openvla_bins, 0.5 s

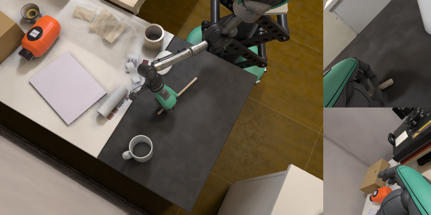R -130 -605 1041, -55 81 -21, -83 -50 24, 96, tips 15 -12 123, 21 106 124, 4 106 125, -13 107 122, -28 104 102. L 14 5 1192, -1 32 95, -76 -62 20, 0, tips 17 -36 106, 19 -55 108, 7 -44 68, -10 -40 60, -21 -40 54. Camera 1143, 1 -31 -95

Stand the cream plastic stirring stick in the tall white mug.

128 128 128 128 128 128 255 128 128 128 128 128 128 128 128 128 128 128 128 128 128 128 129 125 120 128 128 128 0 128 128 128 128 128 128 128 127 125 127 127 126 127 127 126
